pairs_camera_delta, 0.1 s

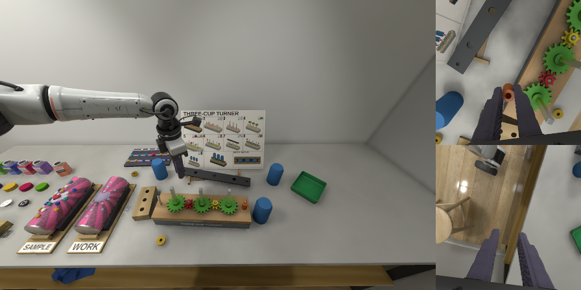R 379 159 190, 0 79 61, -12 -61 79, 30. L -142 100 543, 0 79 62, 53 52 -67, 18. Base. Head 10 38. Camera 571, 0 -79 -61

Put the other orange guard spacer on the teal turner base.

R: position x=+0 y=+0 z=+0 rotation rx=+0.0 ry=+0.0 rz=-0.1 | L: position x=-38 y=+16 z=-23 rotation rx=-0.5 ry=+1.3 rz=+1.7 grip=-18 | base forward=+0 left=+0 turn_left=+0.0 | head pan=-0.1 tilt=+0.0
